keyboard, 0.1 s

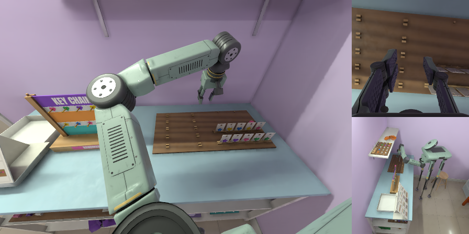R 147 313 495, -2 94 33, 99 -2 14, 43. Base. Head -21 42. Camera 545, 0 66 75, 100 0 0

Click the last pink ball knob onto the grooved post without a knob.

> d26 f9 w4 i1 e2
